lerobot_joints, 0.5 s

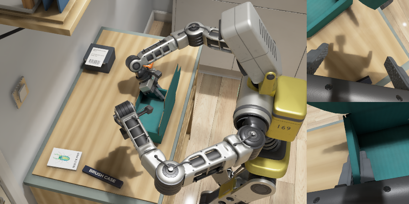R joints 81 19 -96 62 112 -105 -135, 425 -122 41, -61 1 -80, 1 100 0, 9. L joints 96 47 -94 96 106 -92 -90, 433 202 136, -17 -11 -98, -65 76 3, 105. Torso joints 413. Base. Camera 146 1031 1452, 17 -61 -78, -96 -27 0
{"right_j1.pos": 80.8, "right_j2.pos": 19.4, "right_j3.pos": -96.2, "right_j4.pos": 62.0, "right_j5.pos": 112.5, "right_j6.pos": -104.8, "right_j7.pos": -135.2, "right_grip.pos": 8, "left_j1.pos": 96.0, "left_j2.pos": 47.4, "left_j3.pos": -93.7, "left_j4.pos": 96.4, "left_j5.pos": 105.7, "left_j6.pos": -92.1, "left_j7.pos": -90.4, "left_grip.pos": 96, "t1.pos": 413.1, "forward.pos": 0.0, "left.pos": 0.0, "turn_left.pos": 0.0}

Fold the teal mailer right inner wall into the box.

{"right_j1.pos": 78.2, "right_j2.pos": 38.4, "right_j3.pos": -94.1, "right_j4.pos": 93.7, "right_j5.pos": 118.4, "right_j6.pos": -78.3, "right_j7.pos": -92.7, "right_grip.pos": 6, "left_j1.pos": 92.1, "left_j2.pos": 52.8, "left_j3.pos": -94.1, "left_j4.pos": 88.3, "left_j5.pos": 101.1, "left_j6.pos": -69.1, "left_j7.pos": -58.4, "left_grip.pos": 95, "t1.pos": 413.8, "forward.pos": 0.1, "left.pos": 0.0, "turn_left.pos": 0.0}
